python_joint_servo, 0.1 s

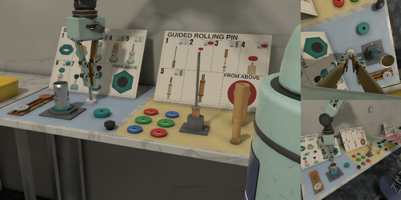R joints 34 56 88 0 36 -8, 753 -497 94, 0 0 -100, 44 90 0, 11. Torso joints 228. Base. Camera 157 519 419, 30 -89 -33, -95 -32 0
arm.servo_j([0.602, 0.973, 1.534, -0.003, 0.634, -0.147])
arm.gripper.move(0.011)
torso.move(0.228)
base.move(0.000, 0.000, 0.000)

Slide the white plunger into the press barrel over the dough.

arm.servo_j([0.599, 0.955, 1.539, -0.003, 0.647, -0.188])
arm.gripper.move(0.007)
